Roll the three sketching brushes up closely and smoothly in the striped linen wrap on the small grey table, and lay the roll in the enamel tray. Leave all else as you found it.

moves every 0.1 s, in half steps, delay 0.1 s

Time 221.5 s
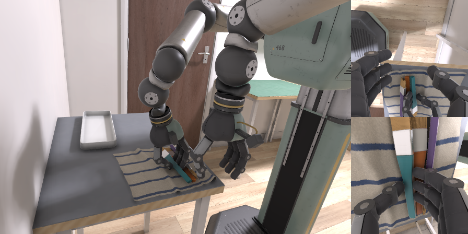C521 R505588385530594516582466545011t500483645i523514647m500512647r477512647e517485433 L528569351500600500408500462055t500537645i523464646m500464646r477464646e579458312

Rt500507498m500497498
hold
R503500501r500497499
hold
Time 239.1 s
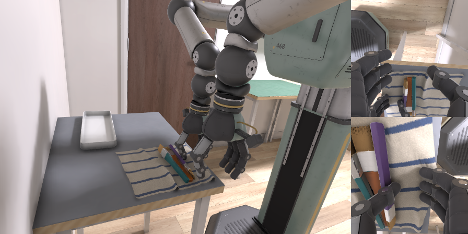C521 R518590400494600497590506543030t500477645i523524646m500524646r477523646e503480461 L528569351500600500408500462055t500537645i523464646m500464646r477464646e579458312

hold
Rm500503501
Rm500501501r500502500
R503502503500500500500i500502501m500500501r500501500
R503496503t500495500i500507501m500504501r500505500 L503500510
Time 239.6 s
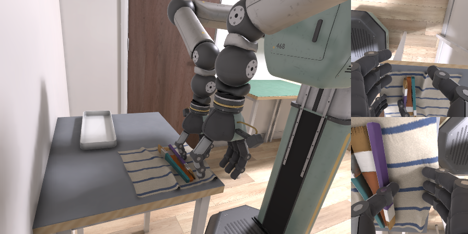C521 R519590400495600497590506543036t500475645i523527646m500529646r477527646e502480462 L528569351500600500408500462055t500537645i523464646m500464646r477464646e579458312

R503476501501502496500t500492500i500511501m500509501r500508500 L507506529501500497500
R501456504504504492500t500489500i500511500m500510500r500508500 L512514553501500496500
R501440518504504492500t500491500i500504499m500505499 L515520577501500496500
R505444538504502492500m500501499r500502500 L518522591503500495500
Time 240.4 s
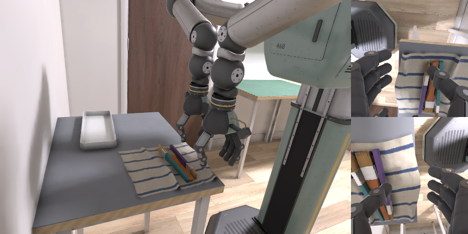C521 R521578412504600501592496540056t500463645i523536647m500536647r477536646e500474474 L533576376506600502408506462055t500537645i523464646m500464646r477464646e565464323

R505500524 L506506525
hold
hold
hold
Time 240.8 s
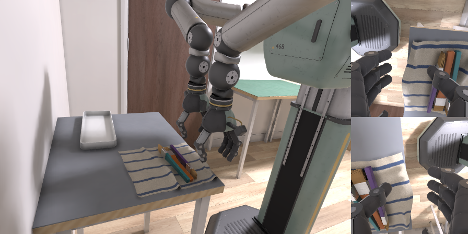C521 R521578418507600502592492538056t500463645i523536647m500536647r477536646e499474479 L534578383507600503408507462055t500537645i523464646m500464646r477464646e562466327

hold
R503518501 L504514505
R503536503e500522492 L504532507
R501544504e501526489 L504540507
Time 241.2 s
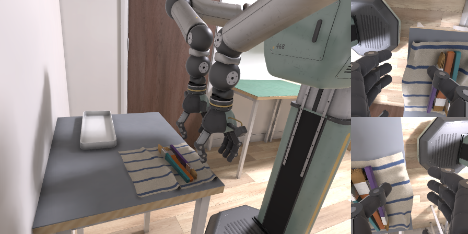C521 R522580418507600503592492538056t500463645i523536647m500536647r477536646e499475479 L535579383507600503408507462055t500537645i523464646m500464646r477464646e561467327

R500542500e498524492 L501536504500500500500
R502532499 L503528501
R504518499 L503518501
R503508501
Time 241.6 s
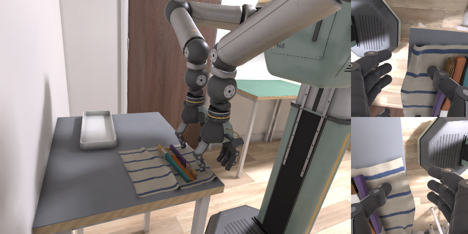C521 R521589418508600503592492538056t500463645i523536647m500536647r477536646e499480477 L535587384507600503408508462055t500537645i523464646m500464646r477464646e559472329

hold
hold
L500500500
L500502500
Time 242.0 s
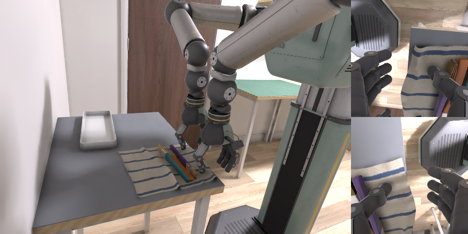C521 R521590418507600502592493538056t500463645i523536647m500536647r477536646e499481477 L535588384507600503408508462055t500537645i523464646m500464646r477464646e559473329

L502502499
Rt500499501 L503502501
L503502501
hold
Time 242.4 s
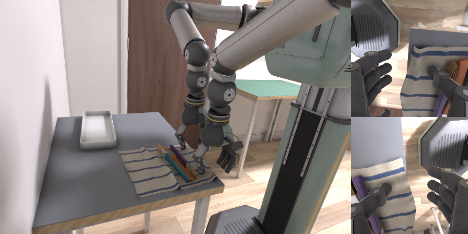C521 R521590418507600502592493538056t500463645i523536647m500536647r477536646e499481477 L535589384507600503408508462055t500537645i523464646m500464646r477464646e559473329

L502500499
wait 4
Rt500498500 L503502501
Lt500501500
L502504499
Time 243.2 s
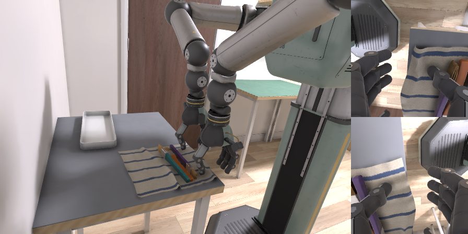C521 R521590418507600502592493538056t500463645i523536647m500536647r477536646e499480477 L535589384507600503408507462055t500537645i523464646m500464646r477464646e559474329

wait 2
R503502501500500500500 L504506501500500500500
R508508506495500512500 L511510503495500512500
R515514508487500525500t500499501 L519514507491500526500
R520516511482500529500 L524518509491500532500
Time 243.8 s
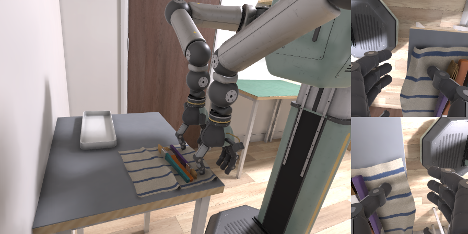C521 R522590418503600501592497538056t500462645i523536647m500536647r477536646e499481477 L535590384502600501408503462055t500537645i523464646m500464646r477464646e559474329

R520516511482502529500 L524518509492500534500
R518516509482502529500 L521518508492498534500
R517516507482502529500t500503500 L519516507492498534500
R514514506480502529500t500504500 L516516505492498534500t500497500
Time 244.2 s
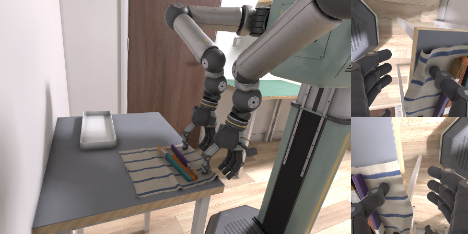C521 R524593420480597487590524536059t500459645i523536647m500536647r477536646e499485477 L539593386476597495411476462058t500541645i523464646m500464646r477464646e558477331

R514514506480502531500t500505500 L514516504492498534500t500496500e480548538
R512516505482504531500 L512516505490496535500e473560554
R509514501481504527500t500505499 L510514505491496532500t500495500e471562568
R506508500488502516500t500506499 L506510506496498520500t500494500e481542548
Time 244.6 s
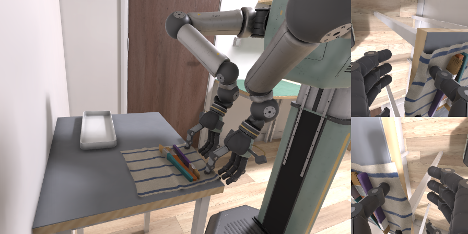C521 R526596420458587475582549530059t500459646i523536647m500536647r477536646e501493469 L540596386452587488421452462059t500541645i523464646m500464646r477464646e553487340

R504504501495500506500t500506499 Le495516516
Rt500507500 L503502503501500502500t500493500
Lt500493500
Lt500493500
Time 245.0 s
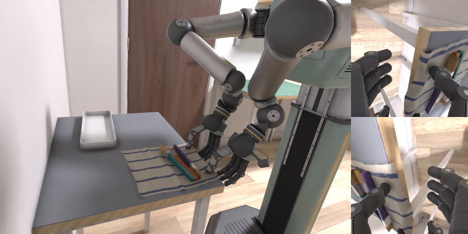C521 R526597420451582470578557526058t500461645i523536647m500536647r477536646e503498465 L540596387444582486426443463058t500540645i523464646m500464646r477464646e550492346

Rt500507500
R507502502 L507504502t500492499
R509502503t500507499 L509504503
R511502503
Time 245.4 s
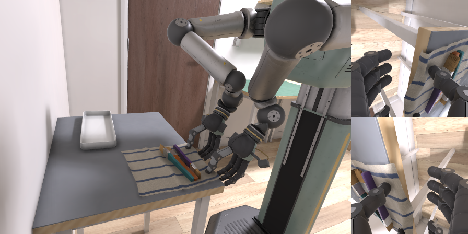C521 R526597420451581470578557526057t500461645i523536647m500536647r477536646e503498465 L540596387444581486427443463057t500539645i523464646m500464646r477464646e550493347

R509500503t500503499i500498500m500498500r500498500 L508502504t500496499i500502500m500501500r500501500
R504492501t500503500i500499500r500499500 L504494501i500501500
R497484499t500506499i500497499m500497499r500497500 L497486499t500493499i500503500m500503500r500503500
R483484493t500507499i500497499m500497499r500497500 L483484493t500493500i500503500m500504500r500504500
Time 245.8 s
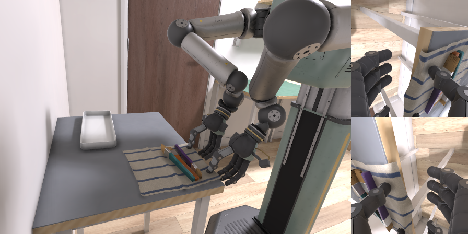C521 R527596420451582470578557526055t500462645i523535647m500535647r477535646e503498464 L541596387444582486427443463056t500538645i523465646m500465646r477465646e550493347

R473490487t500507499i500496500m500496500r500496500 L473490487t500493500i500504500m500505500r500505500
R473498487t500501501i500498501m500498501r500498501 L473498487t500499501i500502500m500502500r500502500
R478500490t500503501i500496501m500496501r500496500 L479502492t500498500i500505500m500504500r500504500e517498466
Rt500504501i500495500m500495500r500495500 L492500496t500496500i500505500m500505500r500505500e511504474
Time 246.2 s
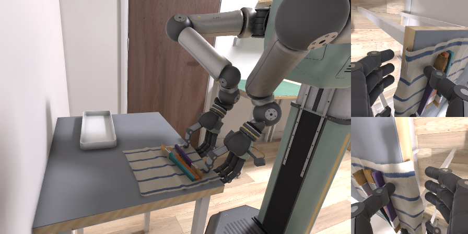C521 R522594418451582470578556526045t500469644i523532646m500531646r477532647e501494469 L536594385444582486426444463045t500531644i523468646m500469646r477469646e552488341

R502496499i500495500m500495500r500495500 L503496501i500505500
R509492501t500505500i500495500m500494500r500495500 L508492504t500496500i500505500m500505500r500505500
R508492504t500505500i500495500m500495500r500495500 L508494504t500496500i500505500m500504500r500504500
R508494504t500505500i500495500m500495500r500495500 L507494502t500496500i500505500m500504500r500504500
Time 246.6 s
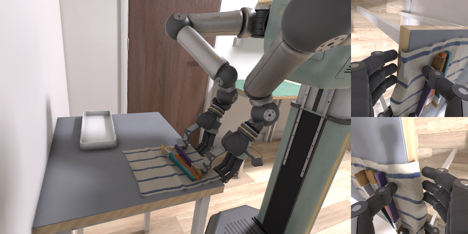C521 R521594418451582470579556526036t500472645i523526647m500526647r477526647e501493470 L535594385444582486426444463037t500528645i523474646m500474646r477474646e553489339

R507494502t500503499i500498499m500498499r500498499 L507496502t500496500i500505500m500504500r500504500
R507496502t500508498i500496499m500495499r500496499 L507496502t500496500i500505500m500504500r500504500
R507496502t500513496i500493498m500493498r500493498 L508494504t500496500i500505500m500504500r500504500
R507494502 L508494504t500496500i500504500m500504500r500504500
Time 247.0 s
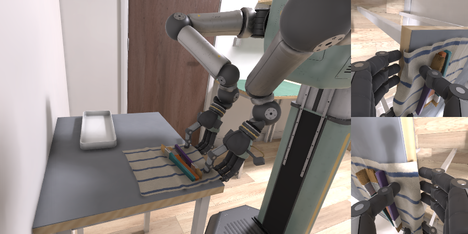C521 R522593418451582470579556526026t500478644i523522646m500521646r477522646e501493470 L536593385444582486426444463027t500524645i523480646m500479646r477479646e553489339

R507494502t500509497i500495499m500495499r500495499 L507494502t500496500i500505500m500504500r500504500
R507494502t500506499i500496500m500496500r500496500 L507496502t500496500i500504500m500504500r500504500
Rt500495504i500501502m500501502r500501502 L505496503t500496500m500504500r500504500
R504496501t500496504i500499502m500499502r500499502 Lt500496500m500504500r500504500
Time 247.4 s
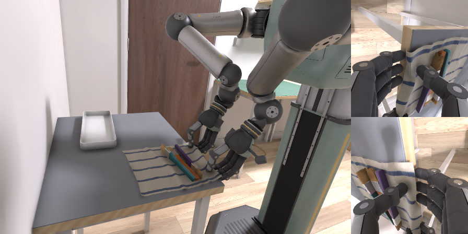C521 R522592419451582470579556526007t500489641i523515645m500514645r477515645e501493469 L537592385444582486426444463018t500519644i523485647m500483646r477483646e552489340

Rt500495503i500502501m500502501r500502501 Lt500499500m500501500r500501500
Rt500503499i500498499m500498499r500498499 L503498501t500495498i500504499m500502499r500503499
Rt500500501i500498500m500498500r500498500 Lt500490496i500507498m500505498r500505498
Rt500502500i500499500r500499500 Lt500489496i500507498m500506498r500506498
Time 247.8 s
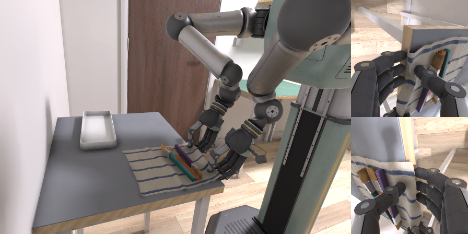C521 R523592419451582470579556526012t500485644i523516646m500515646r477516646e502493468 L537592385444582486426444463012t500516644i523487646m500486646r477486646e552489341

Rt500499501i500501501m500501501r500501501
R504496501t500502500i500498500m500498500r500498500 L504496501t500497499m500502500r500502500
R507494502t500501500i500499500m500499500r500499500 L507492502t500502502i500501501m500500501r500499501
R509494501t500505498i500498499m500497499r500497499 L508492504t500503502i500500501
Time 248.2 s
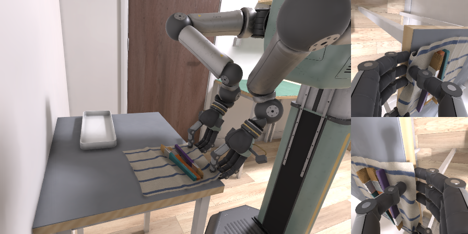C521 R523592419451582470579556526010t500486645i523515647m500514647r477515647e502493468 L537592385444582486426444463000t500508641i523492645m500490645r477492645e552489341

R509496503t500502500i500498500m500498500r500498500 L508494504t500501501m500501500
R507496502t500504500i500496500m500495500r500496500 Lt500499500i500502500m500502500r500501500
R503494501502500499500t500503501 L503496501t500498499i500502499
R500490500506500494500t500503501i500496500m500495500r500496500 L500492500501500491500t500497499i500503499m500502500r500502500
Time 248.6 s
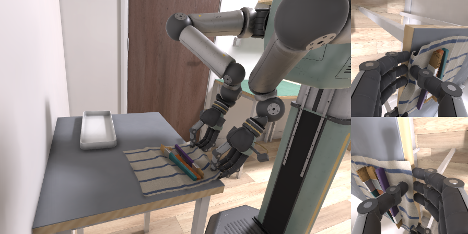C521 R524591419451582470579556526003t500489644i523512646m500511647r477512646e502493467 L538591386444582486426444463001t500509643i523493646m500491646r477491645e552488342

R499486498512500484500t500504500i500496500m500495500r500496500 L498486501502502480500t500496499m500503499r500503500
R496480495516498476500t500505500i500496500m500494500r500496500 L494478500506502471500t500495498i500502499r500503499
R494474494518496471500t500506499i500496500m500493499r500495500 L491472499508502466500t500495498i500503499m500504498r500503499
R496480495512496479500t500502499i500495500m500497498r500495500 L494478500507504477500t500494498m500505498r500503499
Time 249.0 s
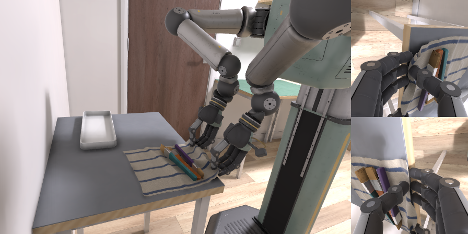C521 R523589419461589477584545530000t500491646i523507646m500508648r477507646e500487473 L538589385456589488419455462000t500508642i523495645m500491646r477493645e555482335

R499490498i500495500r500495500 L498490501503502491500t500493497i500503499m500506498
R503498501501500497500i500495500r500495500
R501498502t500507497i500499499m500493498r500499499 Lm500507498r500501500
Rt500511495i500498498m500491497r500498498 Lt500493497i500501500r500501500
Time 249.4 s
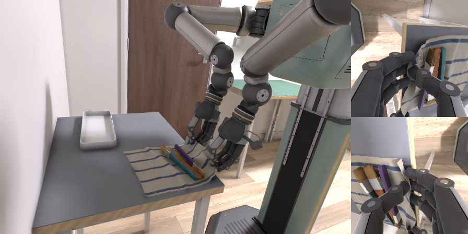C521 R523586418470593481587535534000t500492646i523502647m500509648r477502647e499483477 L537586386465593492414465462000t500507642i523498644m500490646r477496644e558478330

Rt500515493i500497497m500488496r500496497
Rt500515493r500497498 Li500501500
Lm500508497r500501500
Ri500499500
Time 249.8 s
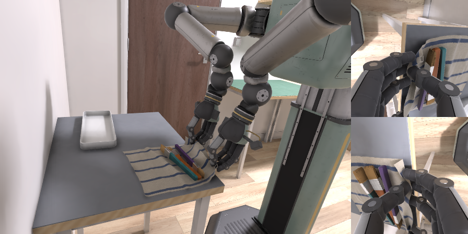C521 R523586418470594481587535534000t500494645i523499644m500510648r477499644e499483477 L537586385465593491414465462000t500506642i523499644m500490647r477497644e558478330

hold
Lt500493497
R500498500
R492490496503500495500 L492490496502500493500i500501500
R481482493507500489500 L482482491504500486500
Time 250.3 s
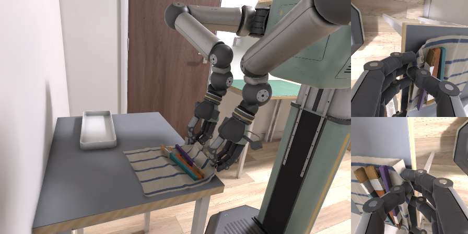C521 R522586418471594482588534534000t500495645i523498644m500511649r477498644e499483477 L537586385466594492414465462000t500506643i523500644m500490647r477497644e558478330

R476478489509500487500 L476478489504502484500m500509497r500501500
R473478487509500487500 L474478489504502484500
R471478488509500487500 L471478488504500484500
R471480488509498487500 L473480487504500484500t500492497r500501499
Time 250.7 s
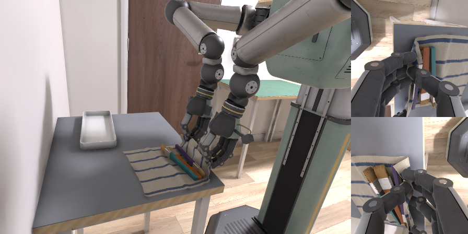C521 R517582416480597487590523536000t500495645i523498644m500511649r477498644e499479481 L531581383477597494411477462000t500506643i523500644m500490647r477497645e561474326

R473480487509498487500 L473480487504500486500
R473480487509500487500 L473480487504500486500e503480501
R473480487509500487500e503482489 L476480489504500484500i500501500m500510497r500501500e499486503
R476480491509500487500 L476480491504500484500e496488508
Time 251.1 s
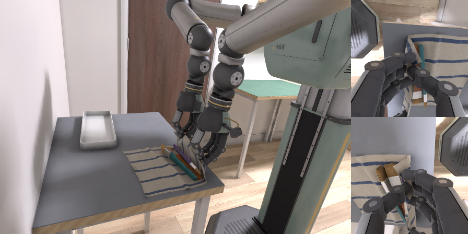C521 R511578413490599494592512537000t500495645i523498644m500511649r477499644e499476481 L525578380488599497409488461000t500506643i523500644m500489647r477498644e563471325

R481482493509500487500 L481482491504500484500t500492496
R488488495509500487500 L487486493504500486500i500501500r500502500
R495492497506500492500 L495492497501500491500m500511496
R500496500m500486494
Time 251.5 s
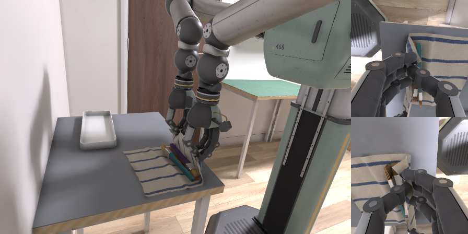C521 R507575412500600500593500538000t500495645i523498644m500511649r477499644e500473479 L521574379499600500408499461000t500506643i523502644m500489648r477498645e562468326

hold
Lt500491496
hold
R497498499 L499500498
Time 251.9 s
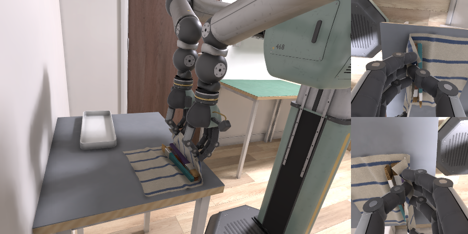C521 R507575412500600500593500538000t500495645i523498644m500511649r477499644e500473478 L521574379500600500408500461000t500506643i523502644m500489648r477499645e561468327

R486498494 L487502493i500501500r500502499
R476500489 L476504489
R466506485 L469510487
R464514484 L468516485
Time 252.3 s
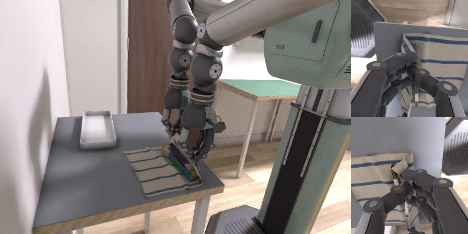C521 R503575410500600500593500538000t500495645i523498644m500511649r477499644e500473477 L517575377500600500408500461000t500505643i523502644m500489648r477499644e561469327

R466522485 L471522486m500512496
R473528487 L475524487
R481524491 L482522491
R486518496t500511494 L488516495m500511496
